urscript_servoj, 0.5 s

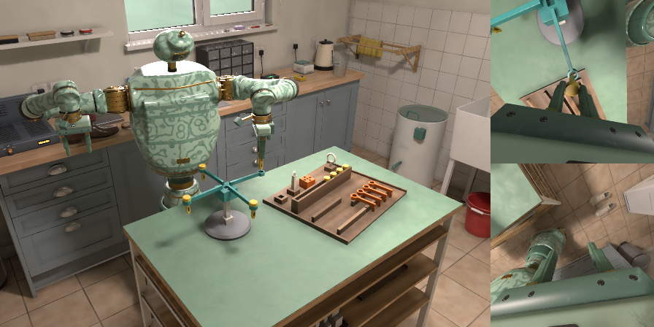R joints 107 84 -75 123 163 -145 98, 336 -394 274, -1 0 -100, 1 -100 0, 60. L joints 108 39 -87 85 142 -125 -10, 533 225 256, 0 0 -100, -98 19 0, 25. Torso joints 338. Base. Camera 1763 -230 904, -84 27 -47, 31 95 -1
servoj([1.8648, 1.4703, -1.3020, 2.1457, 2.8485, -2.5238, 1.7181]) # right
rq_move(116) # right
servoj([1.8857, 0.6757, -1.5237, 1.4870, 2.4736, -2.1788, -0.1741]) # left
rq_move(196) # left
set_torso([0.338])
set_base([0.000, 0.000, 0.0000])

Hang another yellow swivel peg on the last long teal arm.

servoj([1.8644, 1.4703, -1.3020, 2.1452, 2.8479, -2.5234, 1.7173]) # right
servoj([1.8507, 0.6930, -1.5134, 1.5213, 2.4246, -2.1449, -0.1816]) # left
rq_move(254) # left
set_base([0.000, 0.000, 0.0004])
